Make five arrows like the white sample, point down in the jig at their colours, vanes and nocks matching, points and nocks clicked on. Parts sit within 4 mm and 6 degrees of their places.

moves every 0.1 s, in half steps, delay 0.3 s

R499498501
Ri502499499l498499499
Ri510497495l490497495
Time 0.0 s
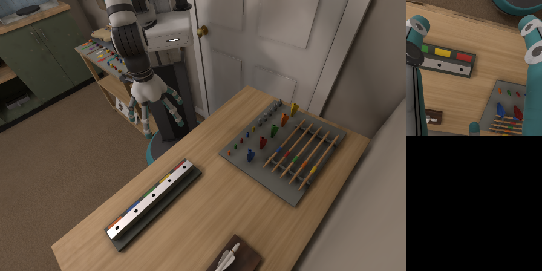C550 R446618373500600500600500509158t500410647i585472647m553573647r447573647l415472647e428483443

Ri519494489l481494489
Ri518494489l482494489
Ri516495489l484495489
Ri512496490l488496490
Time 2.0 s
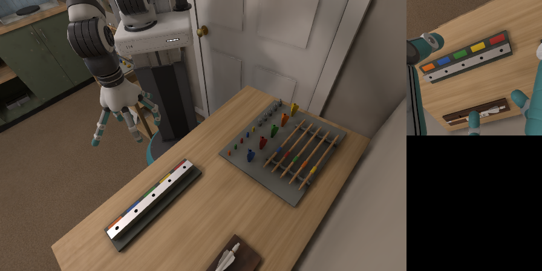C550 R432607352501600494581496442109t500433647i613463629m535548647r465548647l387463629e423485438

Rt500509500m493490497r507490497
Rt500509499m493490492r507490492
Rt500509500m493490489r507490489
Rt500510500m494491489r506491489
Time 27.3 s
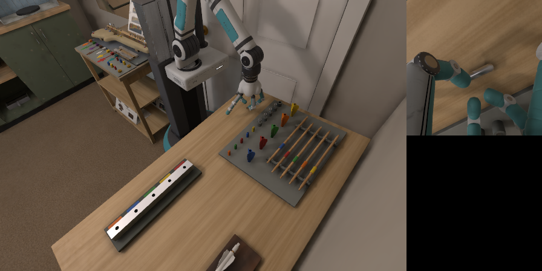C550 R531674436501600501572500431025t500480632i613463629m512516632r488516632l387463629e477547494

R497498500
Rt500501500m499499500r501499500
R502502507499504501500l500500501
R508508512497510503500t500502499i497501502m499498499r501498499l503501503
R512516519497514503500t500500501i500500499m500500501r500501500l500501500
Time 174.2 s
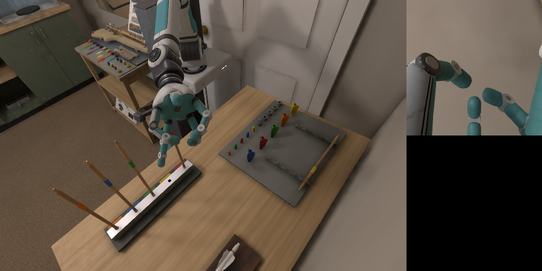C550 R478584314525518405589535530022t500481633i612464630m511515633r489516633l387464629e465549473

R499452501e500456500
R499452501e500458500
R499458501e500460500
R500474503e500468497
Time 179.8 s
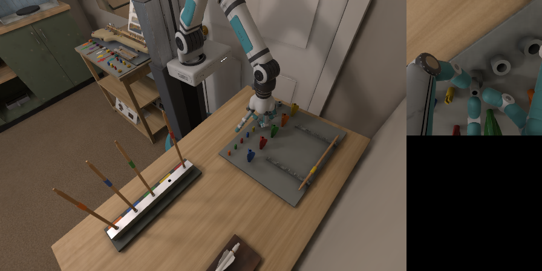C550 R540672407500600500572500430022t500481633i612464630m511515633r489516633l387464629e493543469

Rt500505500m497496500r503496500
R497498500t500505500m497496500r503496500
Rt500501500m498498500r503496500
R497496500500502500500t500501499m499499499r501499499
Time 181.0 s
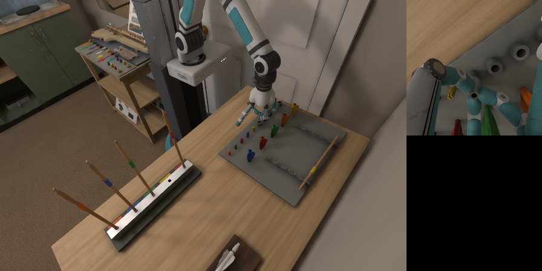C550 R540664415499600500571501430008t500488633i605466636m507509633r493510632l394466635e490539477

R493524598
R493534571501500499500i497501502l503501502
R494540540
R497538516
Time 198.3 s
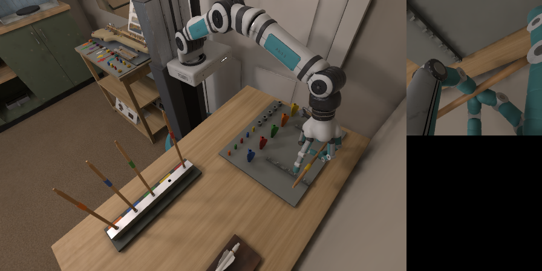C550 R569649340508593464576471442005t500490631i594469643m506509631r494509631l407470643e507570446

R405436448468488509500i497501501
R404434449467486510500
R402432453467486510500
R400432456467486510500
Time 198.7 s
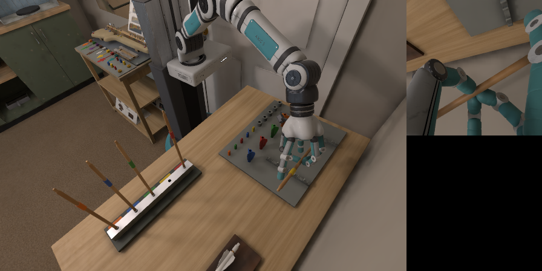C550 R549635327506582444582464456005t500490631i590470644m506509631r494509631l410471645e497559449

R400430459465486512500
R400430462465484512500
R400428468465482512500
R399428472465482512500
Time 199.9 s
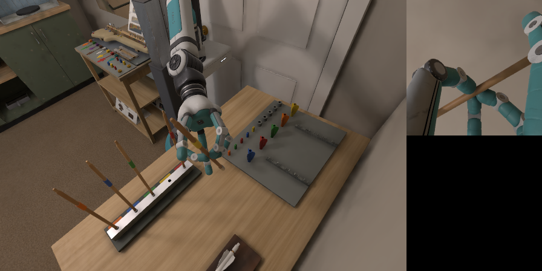C550 R484588309524525406596479519005t500490631i589471645m506509631r494509631l411471645e467541464

R394488556475478507500
R405512565481478507500
R418538571486478504500
R433564572490478502500
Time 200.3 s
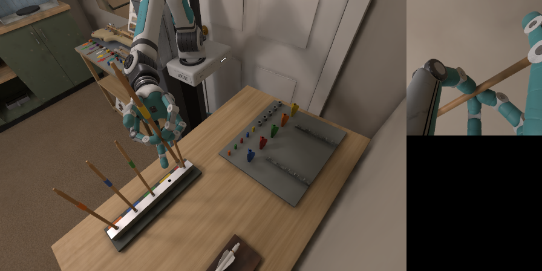C550 R461581317537508407593492536005t500490631i589471645m506509631r494508631l411471645e457539468

R450586568493480502500
R464602562496484502500
R475610555497486500500
R484608545497490500500
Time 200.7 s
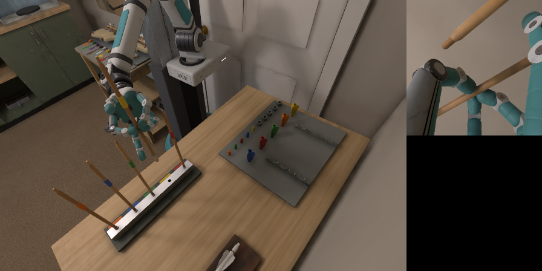C550 R446593332551502414586498551005t500490631i589471645m506509631r494508631l411471645e449541468

R491596532497492500500
R502576513499494501500
R516556491
R523540477
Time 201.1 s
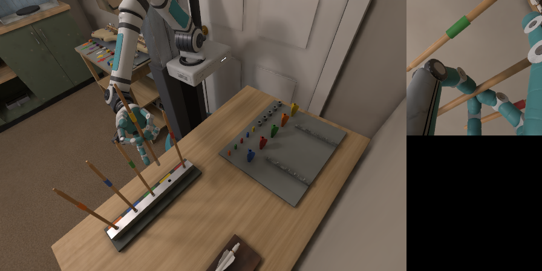C550 R442616342557500418582499557005t500490631i589471645m506509631r494508631l411471645e441547460

R523528475
R516518482
R511512491500500500500
R505506497
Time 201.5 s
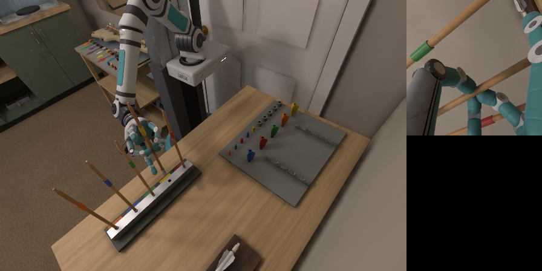C550 R446626338558500419581500558005t500490631i589471645m506509631r494508631l411471645e440553453

hold
hold
hold
hold
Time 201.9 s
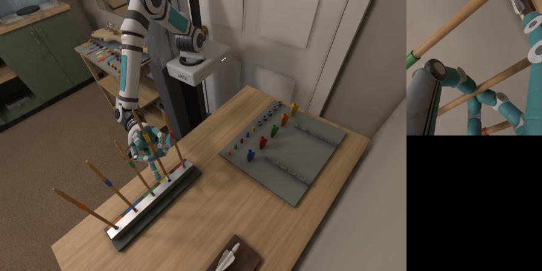C550 R447628337558500419581500558005t500490631i589471645m506509631r494508631l411471645e440554452

hold
R503498503
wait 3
R501498501
R501500499
R501504499500500503500m493488490r507488490
R501508499
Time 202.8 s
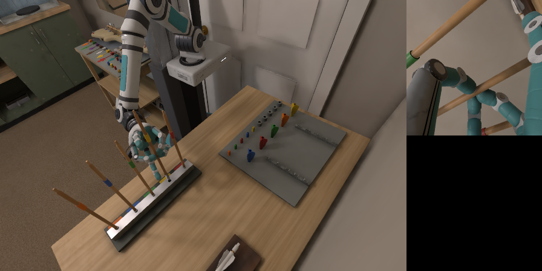C550 R447628337558500419581500558005t500490631i589471645m506509631r494508631l411471645e440554452

R503508500
R503508500
R501508501
R500508503
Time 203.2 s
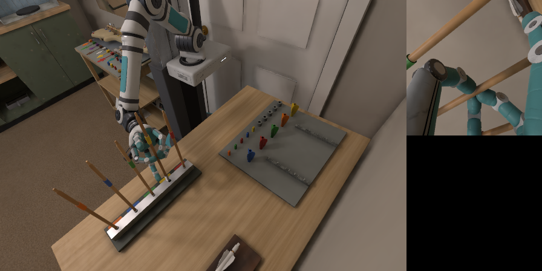C550 R448630336558501419581501558005t500490631i589471645m506508631r494508631l411471645e440555450

R500508503
R500510503
R501498501
hold
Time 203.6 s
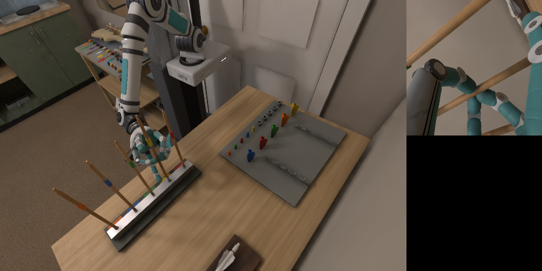C550 R448631336558501419581501558005t500490631i589471645m506508631r494508632l411471645e440556449

hold
hold
hold
hold
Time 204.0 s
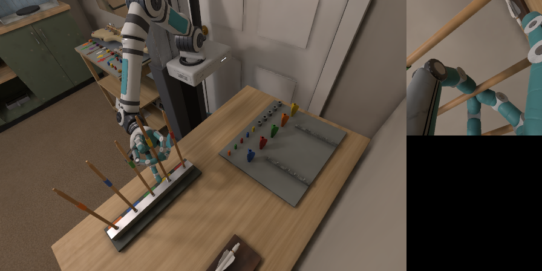C550 R448631336558501419581500558005t500490631i589471645m506508631r494508632l411471645e440556450

R502494504
R500490503
R500486503501500501500
R500486503
R501486501
R501490501
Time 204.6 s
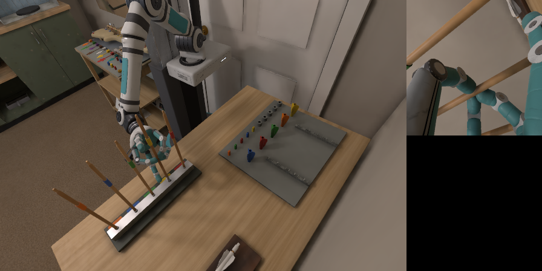C550 R448630336558502419581500558005t500490631i589471645m506508631r494508632l411471645e440555450

hold
hold
hold
R500498503
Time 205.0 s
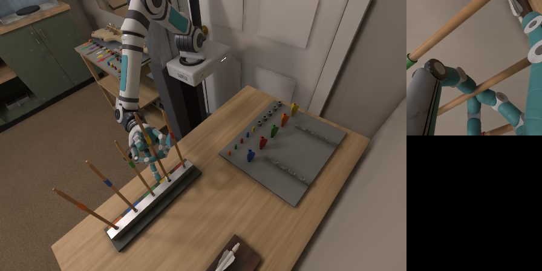C550 R448628336558502419581500558005t500490631i589471645m506508631r494508632l411471645e441554451

R497500503
R496504504
R495506506t500515487
R496506504
R499508504
R500508503
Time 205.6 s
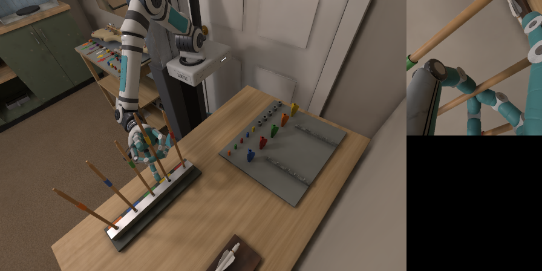C550 R447630336558502419581500558005t500490631i589471645m506508631r494508632l411471645e440555451

R501508501
R501508501
R503512503
R500496503
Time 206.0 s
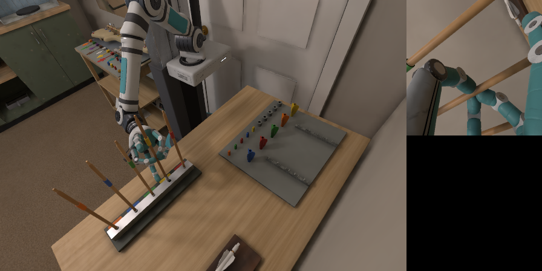C550 R446631336558502419581501558005t500490631i589471645m506508631r494508632l411471645e439556450

R501496501
hold
R501498501
hold
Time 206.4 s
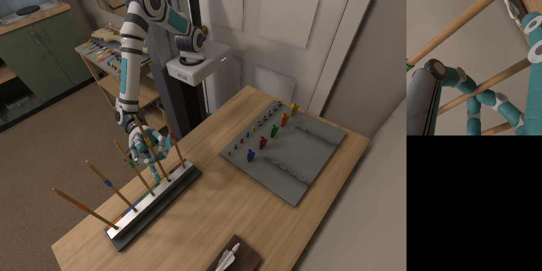C550 R446631336558502419581501558005t500490631i589471645m506508631r494508632l411471645e439556450

hold
R500496503
R500492503
R500486503
R503484503
R503486503
R501490501
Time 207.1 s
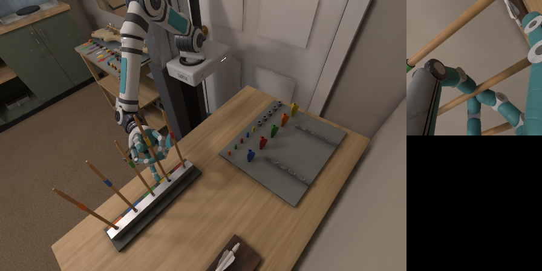C550 R446631336558502419581500558005t500490631i589471645m506508631r494508632l411471645e439555451

hold
hold
hold
R503498503
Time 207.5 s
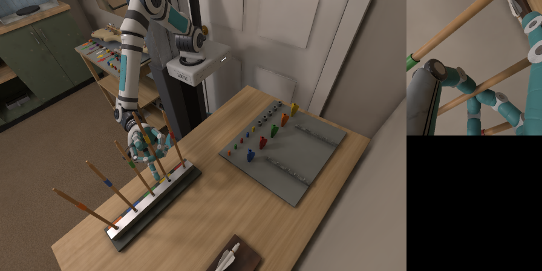C550 R447628336558502419581500558005t500490631i589471645m506508631r494508632l411471645e440554452

R506500502
R508502500499500501500
R508504500
R508504500
R507506501
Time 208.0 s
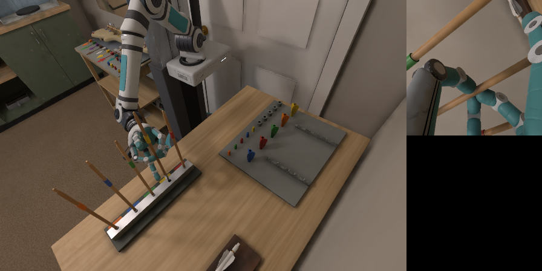C550 R447629336558502419581501558005t500490631i589471645m506508631r494508632l411471645e440554451

R504508501
R501510501
R500508503
R500508503t500515486m495488489
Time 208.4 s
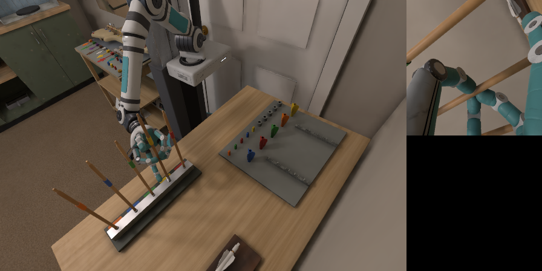C550 R449631336558502419581501558005t500490631i589471645m506508631r494508632l411471645e440555450

R501498501
hold
hold
hold
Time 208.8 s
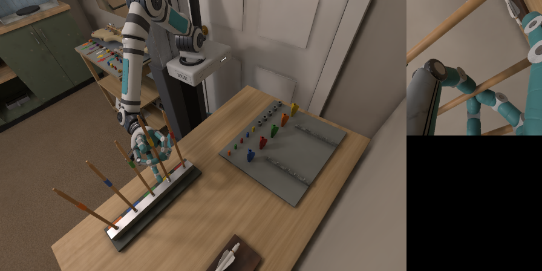C550 R449631336558502419581501558005t500490631i589471645m506508631r493508632l411471645e440556450

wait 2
R500496503
R500492503
R500486503
R500484503
R500486503
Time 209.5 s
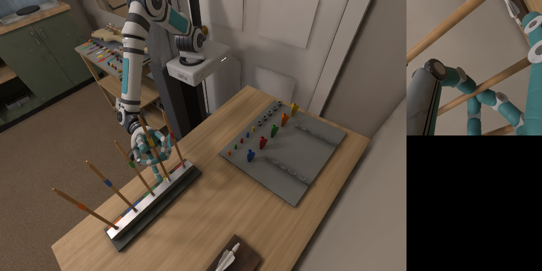C550 R449631336558502419581501558005t500490631i589471645m506508631r494508632l411471645e440555450

R501490501
hold
hold
hold
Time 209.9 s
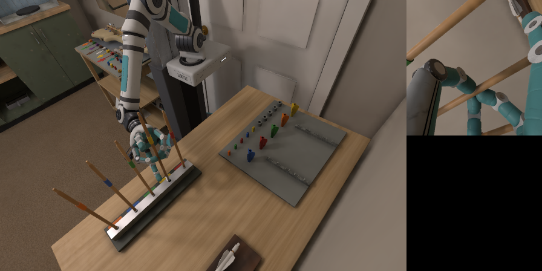C550 R449629336558502419581501558005t500490631i589471645m506508631r494508632l411471645e441554451

R499498504
R496500504500500497500
R493500505
R492502506
R492502506
R490502505501500499500
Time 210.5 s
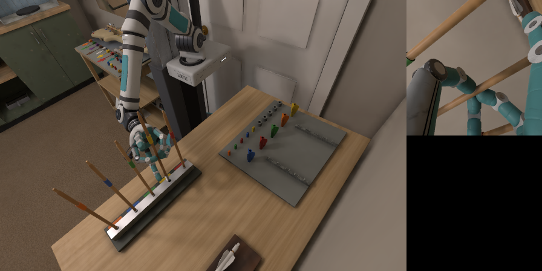C550 R448629336558501419581500558005t500490631i589471645m506508631r494508632l411471645e440554451

R493502505
R496506504
R500508503
R501508501
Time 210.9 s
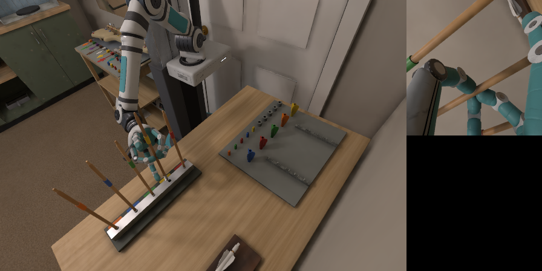C550 R446630337558501419581499558005t500490631i589471645m506508631r494508632l411471645e439555451

R501508501
R500510503
R501498501
hold
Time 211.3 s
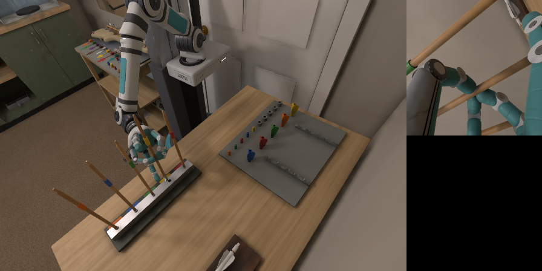C550 R446631337558501419581499558005t500490631i589471645m506508631r494508632l411471645e439556450

hold
R500498503
hold
hold
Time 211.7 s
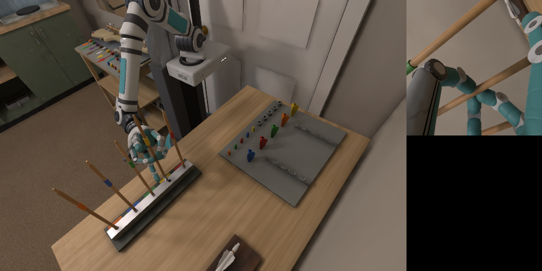C550 R446631337558501419581499558005t500490631i589471645m506508631r494508632l411471645e439556450

R501496501
R501492501
R500486503
R502484504m494488490
R502486504
R501490501
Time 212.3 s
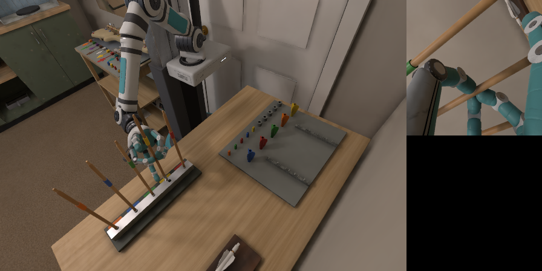C550 R446630337558501419581499558005t500490631i589471645m506508631r494508632l411471645e439555451

hold
hold
hold
R504498501
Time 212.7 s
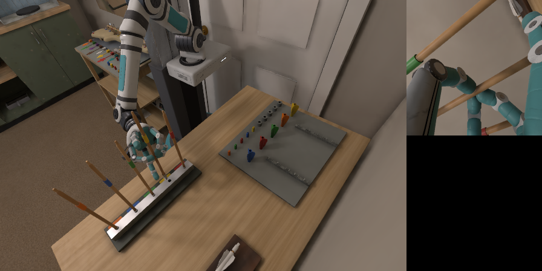C550 R446628337558501419581499558005t500490631i589471645m506508631r494508632l411471645e439554452

R508500500
R515502498
R520502496500500503500
R518502498
R511500499
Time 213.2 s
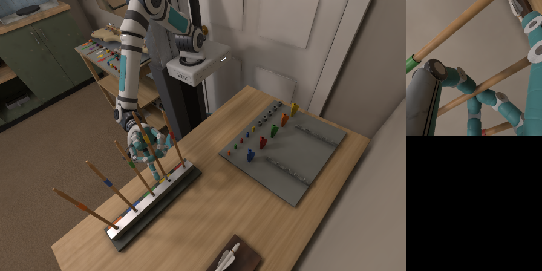C550 R447629336558501419581499558005t500490631i589471645m506508631r494508632l411471645e440554451

hold
R501498501
hold
hold
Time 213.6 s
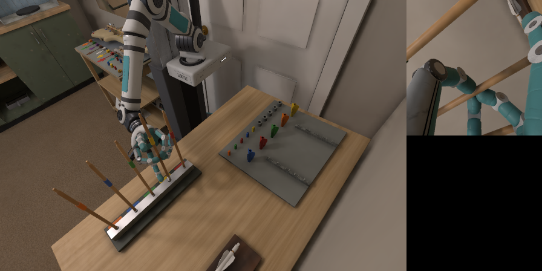C550 R450630335558502419581500558005t500490631i589471645m506508631r494508632l411471645e441554451

R501500501
R501504501
R500506503
R500508503
R500508503
R501508501
R502512504
